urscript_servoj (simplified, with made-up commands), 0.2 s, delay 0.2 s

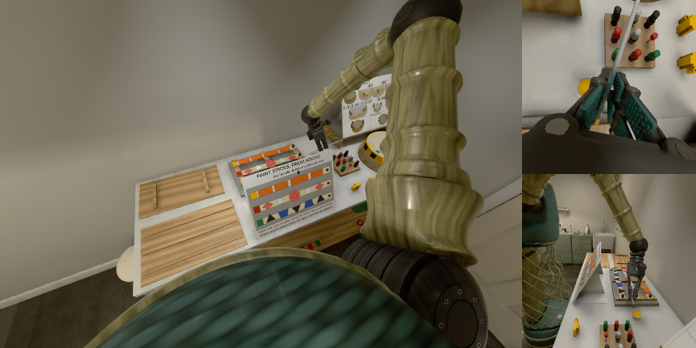R joints 126 42 -1 92 -77 -51 -43, 661 -694 132, -17 -44 -88, -94 35 1, 7. Torso joints 828. Base. Head -27 50. Camera 120 -46 823, 58 -29 -77, -45 -89 -1
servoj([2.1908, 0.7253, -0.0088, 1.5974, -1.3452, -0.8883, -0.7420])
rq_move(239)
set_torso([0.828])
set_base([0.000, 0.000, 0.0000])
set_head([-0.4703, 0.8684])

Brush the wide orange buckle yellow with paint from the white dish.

servoj([2.0369, 0.4753, -0.1327, 1.5729, -1.6149, -0.9302, -0.5293])
rq_move(255)
set_base([0.000, 0.000, 0.0008])
